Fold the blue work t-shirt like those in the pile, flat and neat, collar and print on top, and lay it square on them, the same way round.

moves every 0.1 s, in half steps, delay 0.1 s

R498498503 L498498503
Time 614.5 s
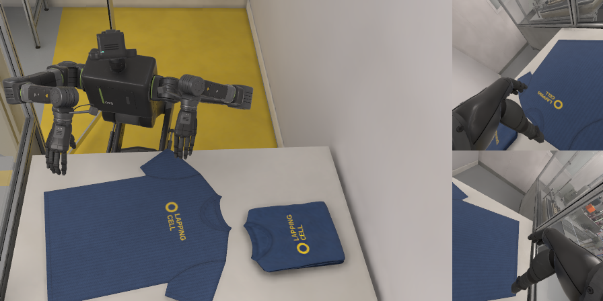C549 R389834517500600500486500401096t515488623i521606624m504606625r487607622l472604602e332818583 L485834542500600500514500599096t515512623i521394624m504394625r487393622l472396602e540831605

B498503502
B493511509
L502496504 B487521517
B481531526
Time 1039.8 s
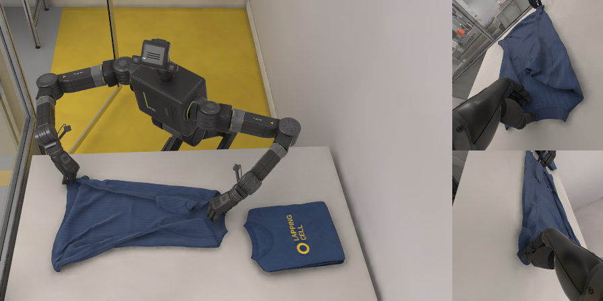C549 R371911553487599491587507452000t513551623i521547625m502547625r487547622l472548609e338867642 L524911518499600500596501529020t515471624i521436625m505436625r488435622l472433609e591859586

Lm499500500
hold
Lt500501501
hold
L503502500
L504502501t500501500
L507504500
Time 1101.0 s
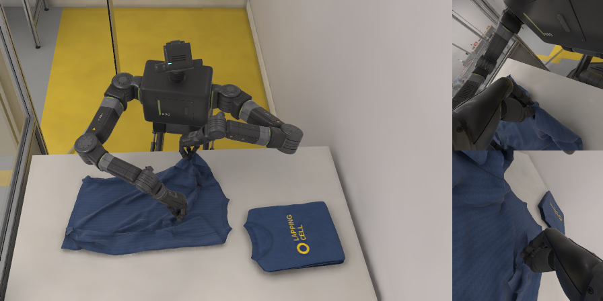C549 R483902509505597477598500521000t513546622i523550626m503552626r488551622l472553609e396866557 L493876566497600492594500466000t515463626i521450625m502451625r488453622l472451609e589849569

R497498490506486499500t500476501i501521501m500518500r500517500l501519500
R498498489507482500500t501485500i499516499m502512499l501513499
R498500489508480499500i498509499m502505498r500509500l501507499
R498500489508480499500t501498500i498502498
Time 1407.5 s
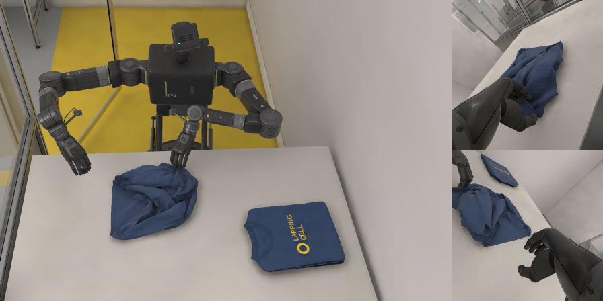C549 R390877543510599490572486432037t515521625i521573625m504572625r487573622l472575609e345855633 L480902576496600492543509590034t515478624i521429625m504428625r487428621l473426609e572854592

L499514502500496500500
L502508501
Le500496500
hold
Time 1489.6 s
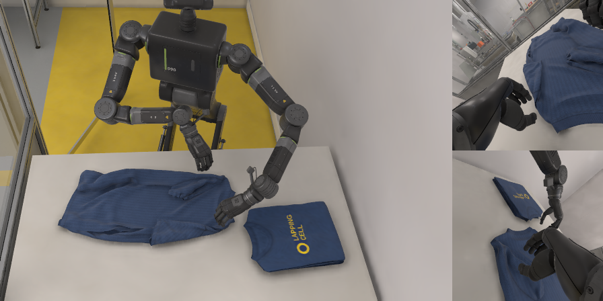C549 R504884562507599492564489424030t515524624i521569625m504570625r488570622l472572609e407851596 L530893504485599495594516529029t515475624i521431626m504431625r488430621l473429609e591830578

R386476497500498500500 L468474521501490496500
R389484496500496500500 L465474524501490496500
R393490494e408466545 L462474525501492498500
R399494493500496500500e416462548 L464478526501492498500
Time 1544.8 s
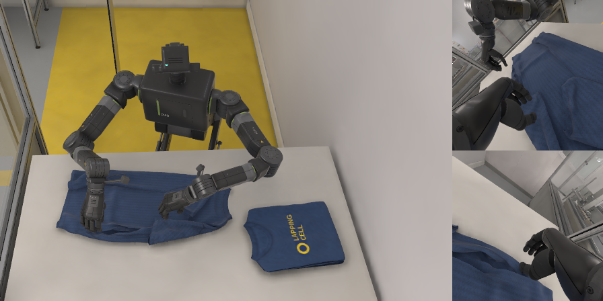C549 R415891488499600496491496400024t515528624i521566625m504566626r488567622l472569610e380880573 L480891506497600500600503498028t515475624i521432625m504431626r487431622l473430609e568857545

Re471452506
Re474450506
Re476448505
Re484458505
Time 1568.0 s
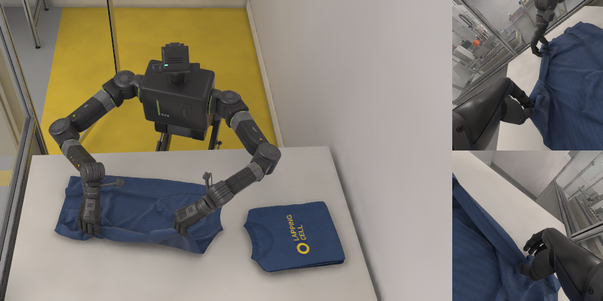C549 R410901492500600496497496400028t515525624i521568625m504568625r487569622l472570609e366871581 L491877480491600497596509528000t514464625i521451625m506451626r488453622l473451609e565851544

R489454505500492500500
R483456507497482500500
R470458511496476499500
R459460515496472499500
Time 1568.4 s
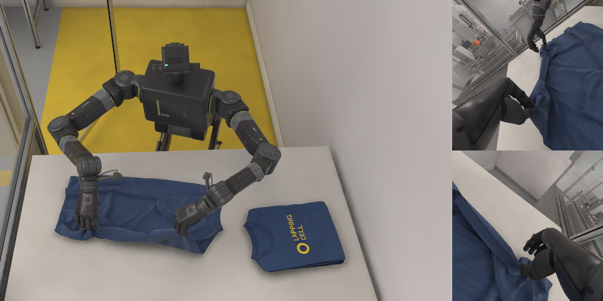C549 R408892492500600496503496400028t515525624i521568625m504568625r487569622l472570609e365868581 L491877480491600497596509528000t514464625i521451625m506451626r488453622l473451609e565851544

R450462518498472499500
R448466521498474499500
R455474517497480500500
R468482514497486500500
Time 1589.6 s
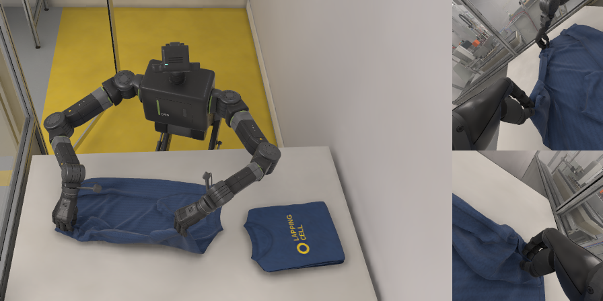C549 R384911496500600498473498404007t514532625i521556626m504553626r487552622l472557609e357875592 L491877480491600497596509528000t514464625i521451625m506451626r488453622l473451609e565851544

R499504502t501502499i500493499m500494499r500495500l500495500
Ri500492498l500495500
Rt501512497i499494498m501496498l500495500
R500506503t502526492i498489495m501494496
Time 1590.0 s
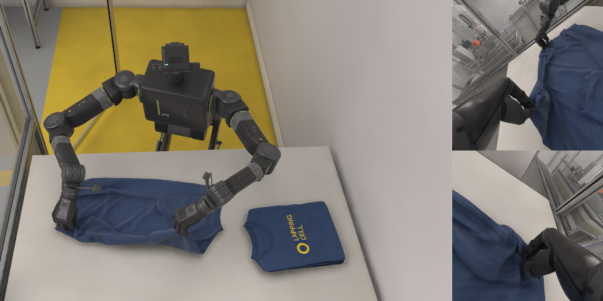C549 R384911496500600498473498404003t515532625i522551626m503549626r487547622l472551609e357875592 L491877480491600497596509528000t514464625i521451625m506451626r488453622l473451609e565851544

Rt504536485i498484492m501491495
Rt505537482i498481491m501489494
hold
Rt506536483
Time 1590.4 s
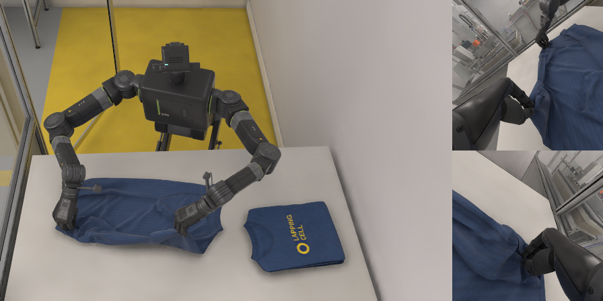C549 R384911496500600498473498404000t514536625i520552626m501551626r487547622l472548609e357875592 L491877480491600497596509528000t514464625i521451625m506451626r488453622l473451609e565851544

Rm504488494
Ri498480491
Rt505536482
hold
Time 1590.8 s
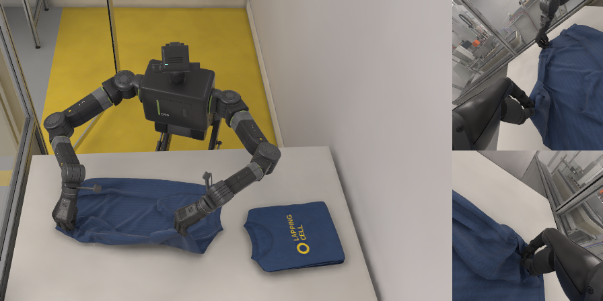C549 R384911496499600498473498404000t515536625i521552626m508551627r487547622l472548609e357875592 L491877480491600497596509528000t514464625i521451625m506451626r488453622l473451609e565851544

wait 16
R500502503
R500496503
R500486503
R502476501
R502470501
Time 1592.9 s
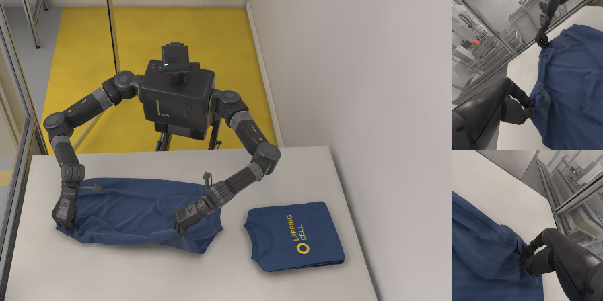C549 R384909496499600498473498404000t515536625i520551626m509551627r487547622l472548609e357875592 L491877480491600497596509528000t514464625i521451625m506451626r488453622l473451609e565851544

R502468501
R499468502
R500470500
R500474500
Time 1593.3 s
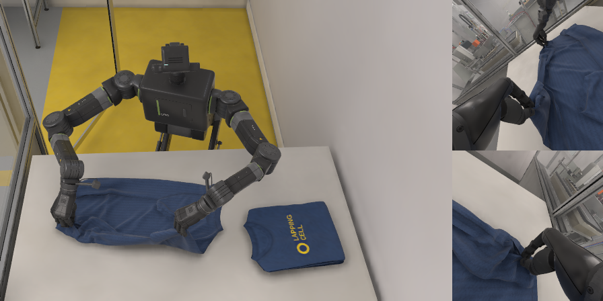C549 R384904496499600498473498404000t515536625i520551626m509551627r487547622l472548609e357873591 L491877480491600497596509528000t514464625i521451625m506451626r488453622l473451609e565851544

R502480501502500501500
hold
hold
R499498502
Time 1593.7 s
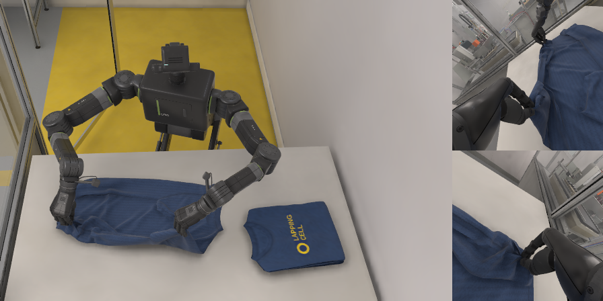C549 R384901496499600499473499404000t515536625i520551626m509551627r487547622l472548609e358871590 L491877480491600497596509528000t514464625i521451625m506451626r488453622l473451609e565851544

hold
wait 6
R498498499 L502498501
R494496495500498500500
R490494490498496499500 L501498498
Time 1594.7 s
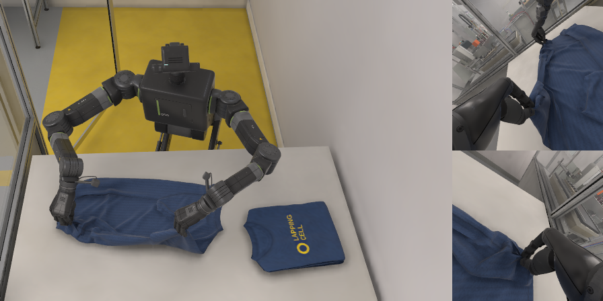C549 R384901496499600499473499404000t515536625i520551626m509551627r487547622l472548609e358871590 L491877480491600497596509528000t514464625i521451625m506451626r488453622l473451609e565851544

R485492487498494499500 L502498497500498500500
R480494483500492500500 L505498496
R480494480500492500500 L505500496500496500500
R482494477498492499500 L505500496
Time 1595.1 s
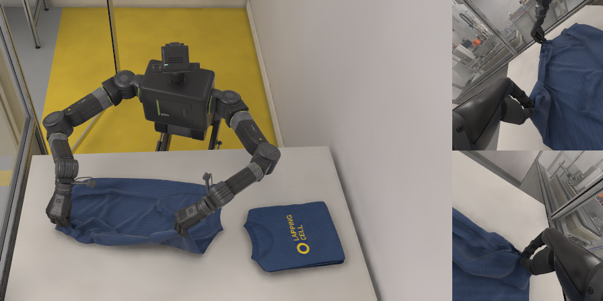C549 R381900493499600499476499403000t515536625i520551626m509551627r487547622l472548609e358870589 L491877479491600497595509528000t514464625i521451625m506451626r488453622l473451609e565851544

R482496477497492500500 L505500496
R485496477497492500500 L505500496500498500500
R485498477500492500500 L504500495500496500500
R488500476500494500500 L504500495
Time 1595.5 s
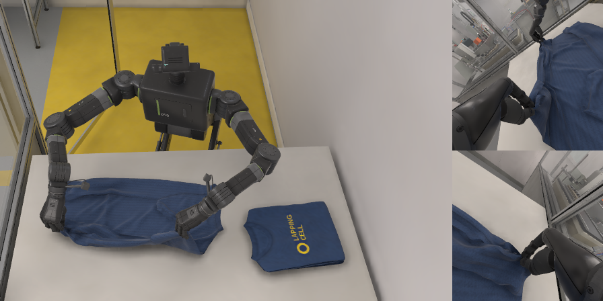C549 R377900488500600498482498402000t516536625i520551626m509551627r487547622l472548609e360870587 L492878478491600497595509530000t514464625i521451625m506451626r488453622l473451609e565851544

R489506475500494500500 L506498495500496500500
R492510474497494500500 L506498495
R490512476499494502500 L505498496
R492514480500496500500 L504500498498498499500
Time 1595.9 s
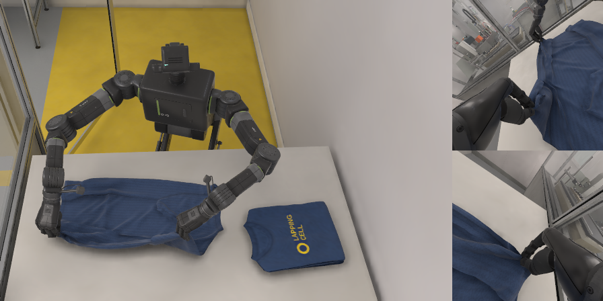C549 R374901482500600498486498401000t516536625i520551626m509551627r487547622l472548609e363869583 L493878477491600498594509533000t514464625i521451625m506451626r488453622l473451609e565851544

R493512483500496500500 L504500498
R498510486 L504498498500498500500
R499506492
R501502496499498502500
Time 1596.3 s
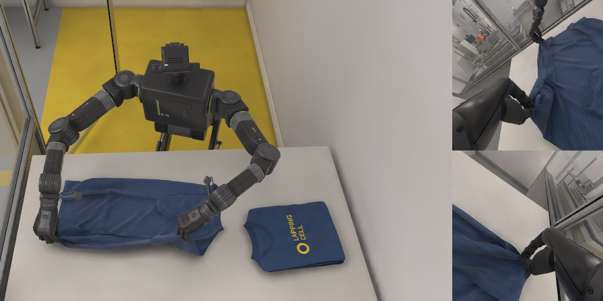C549 R373904478500600498489498401000t516536625i520551626m509551627r487547622l472548609e366870581 L494878476492600497594509534000t514464625i521451625m506451626r488453622l473451609e565852544

hold
hold
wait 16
R498498503 L504500501500498500500
R496498505 L507504500500496500500
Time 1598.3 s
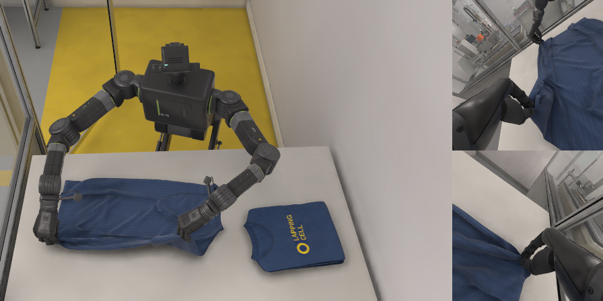C549 R373904477500600498490498401000t516536625i520551626m509551627r487547622l472548609e367870580 L494878476492600497594509534000t514464625i521451625m506451626r488453622l473451609e565851544

R494500505501500498500 L513508499500496500500
R494500505 L516510499500496500500
R492500504 L518510498500494500500
R491500506 L518510498500494500500
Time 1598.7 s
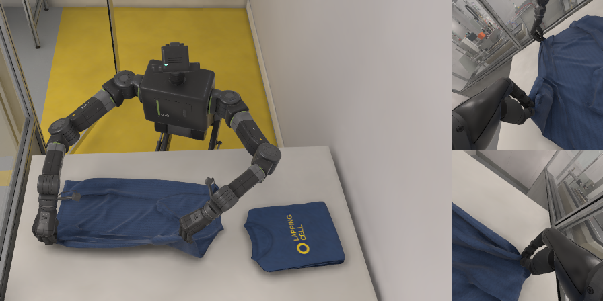C549 R372905478500600498490498401000t516536625i520551626m509551627r487547622l472548609e366870580 L496880475492600497593509536000t514464625i521451625m506451626r488453622l473451609e566852544

R491500506 L518510498498494499500
R493500507 L517510497498494499500
R494500505 L514508498
R495500504 L513504499500498500500
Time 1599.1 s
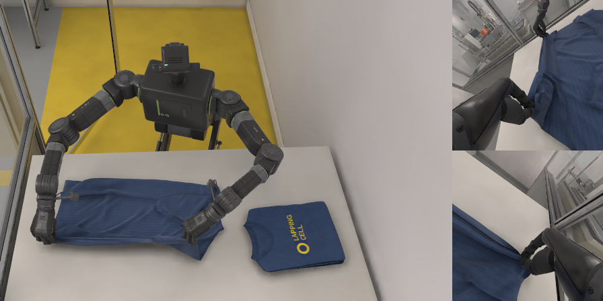C549 R370905479500600498490498401000t516536625i520551626m509551627r487547622l472548609e366870581 L500882474492600496591508540000t514464625i521451625m506451626r488453622l473451609e569854546

L507500500500498500500
hold
L500498503
hold
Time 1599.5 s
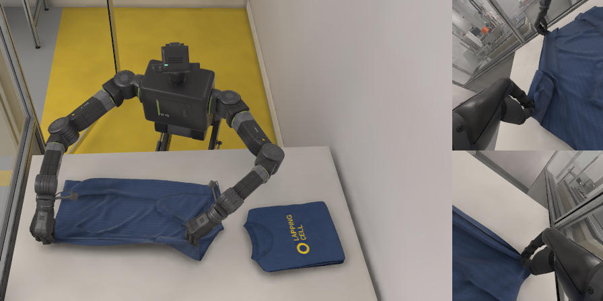C549 R370906479500600498490498401000t516536625i520551626m509551627r487547622l472548609e366870581 L501883474492600496591508541000t514464625i521451625m506451626r488453622l473451609e569854546

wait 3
R499494504 L498494506500502500500
R500492507 L496490509500506500500
R500490510 L494484515500510500500
R502488511500498500500 L494480518498512499500e497488498
R501484513 L491476523498514499500
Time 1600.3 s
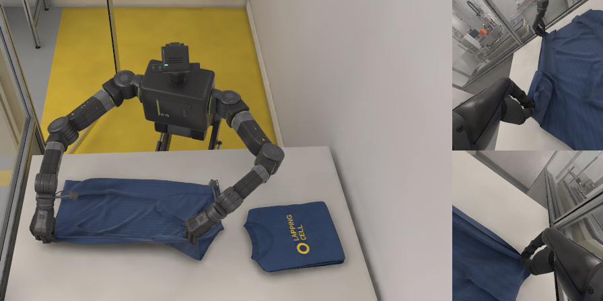C549 R370905480500600498490498401000t516536625i520551626m509551627r487547622l472548609e365870582 L500882475492600497592508538000t514464625i521451625m506451626r488453622l473451609e569854546

R502482514e490490507 L490474527501518498500
R503480517500498500500 L488472533501522498500
R502480518 L487472538501524498500
R502482521500498500500 L488474541501526498500
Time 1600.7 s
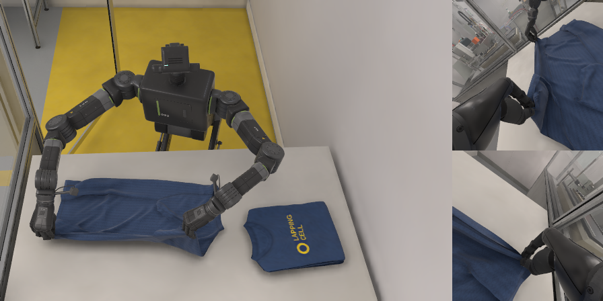C549 R370902482500600498491498400000t516536625i520551626m509551627r487547622l472548609e362869584 L498878480493600498596507527000t514464625i521451625m506451626r488453622l473451609e569851546

R502484521 L489480542501528498500
R500490520500498500500 L489486542500528497500
R502492518500496500500 L490490545500526497500
R502496518 L492496546501524498500
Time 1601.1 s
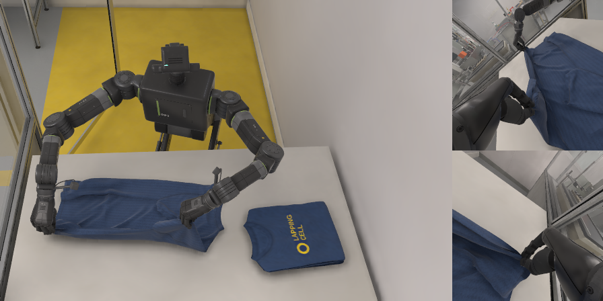C549 R370899486500600498492498400000t516536625i520551626m509551627r487547622l472548609e360869587 L496874488494600499599506508000t514464625i521451625m506452626r488453622l473451609e568851545

R502496518500498500500 L493500547501524498500e503500502
R502498518500498500500 L495506548500524500500e508502503
R502496518 L495508551500526500500
R500500517500498500500 L497512552501524498500
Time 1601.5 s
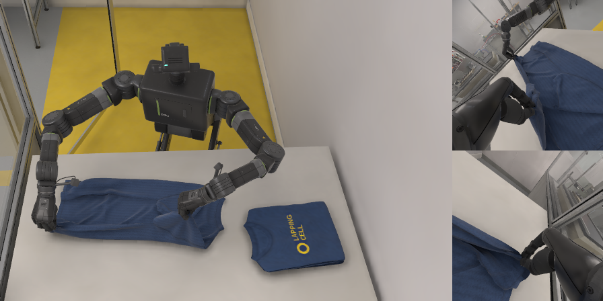C549 R370899489500600498494498400000t516536625i520551626m509551627r487547622l472548609e357869590 L494874497495600500599505491000t514464625i521451625m506452626r488453622l473451609e569851546

R501498516500496500500 L496510554501524498500
R500500517 L498514550501524498500
R502498518 L496516549500524500500
R500498517500498500500 L497518545500524500500
